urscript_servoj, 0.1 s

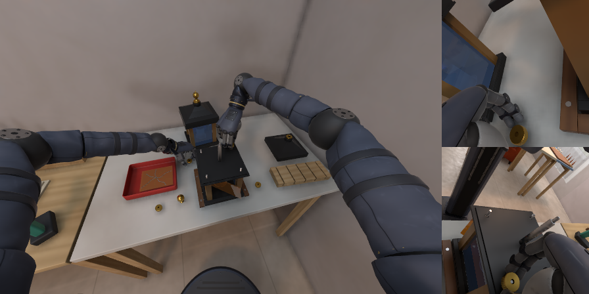R joints 91 8 -91 45 127 -103 -110, 561 -39 182, 0 2 -100, -87 50 1, 19, tips 16 29 124, 24 63 125, 6 63 125, -10 43 56, -22 41 51. L joints 91 38 -122 86 80 -22 18, 613 158 15, 2 0 -100, -78 63 -1, 34, tips 15 -22 125, 24 -71 126, 6 -72 125, -9 -40 66, -21 -39 59. Torso joints 695. Base. Head 0 45. Camera 131 0 589, 71 0 -70, 0 -100 0
servoj([1.5812, 0.1436, -1.5925, 0.7922, 2.2091, -1.7928, -1.9117]) # right
rq_move(205) # right
set_thumb([0.016, 0.029, 0.124]) # right
set_index([0.024, 0.063, 0.125]) # right
set_middle([0.006, 0.063, 0.125]) # right
set_ring([-0.010, 0.043, 0.056]) # right
set_little([-0.022, 0.041, 0.051]) # right
servoj([1.5808, 0.6660, -2.1206, 1.4941, 1.3951, -0.3828, 0.3103]) # left
rq_move(164) # left
set_thumb([0.015, -0.022, 0.125]) # left
set_index([0.024, -0.071, 0.126]) # left
set_middle([0.006, -0.072, 0.125]) # left
set_ring([-0.009, -0.040, 0.066]) # left
set_little([-0.021, -0.039, 0.059]) # left
set_torso([0.695])
set_base([0.000, 0.000, 0.0000])
set_head([0.0009, 0.7821])

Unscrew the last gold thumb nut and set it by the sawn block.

servoj([1.5847, -0.0155, -1.6261, 0.5885, 2.1036, -2.0038, -2.2752]) # right
rq_move(245) # right
set_thumb([0.015, 0.040, 0.121]) # right
set_index([0.023, 0.058, 0.123]) # right
set_middle([0.006, 0.060, 0.124]) # right
set_ring([-0.011, 0.043, 0.056]) # right
set_little([-0.021, 0.041, 0.051]) # right
servoj([1.5732, 0.6633, -2.1214, 1.4873, 1.3910, -0.3750, 0.3114]) # left
rq_move(163) # left
set_thumb([0.016, -0.022, 0.125]) # left
set_middle([0.006, -0.073, 0.125]) # left
set_ring([-0.010, -0.040, 0.066]) # left
set_torso([0.697])
set_base([0.000, 0.000, 0.0002])
